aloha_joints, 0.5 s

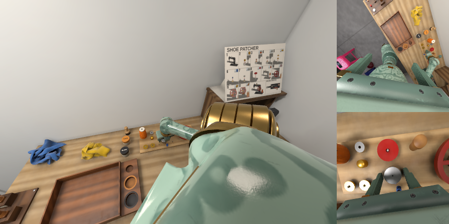R joints -11 33 5 102 50 -90 70, 338 -451 788, 21 -16 -96, -64 -77 -1, 56. L joints 140 12 -100 76 -91 126 -160, 410 38 1367, 0 0 -100, 0 -100 0, 110. Torso joints 404. Base. Head -60 42. Camera 86 -73 1448, 37 -64 -67, -87 -50 0
[2.437, 0.214, -1.753, 1.333, -1.589, 2.191, -2.794, 1.00, -0.190, 0.569, 0.092, 1.777, 0.870, -1.578, 1.220, 0.51, 0.404, 0.000, 0.000, 0.000, -1.047, 0.732]

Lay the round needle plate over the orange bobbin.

[2.437, 0.215, -1.753, 1.335, -1.589, 2.190, -2.793, 1.00, -0.198, 0.579, 0.107, 1.815, 0.899, -1.621, 1.242, 0.31, 0.404, 0.000, 0.000, 0.000, -1.047, 0.732]
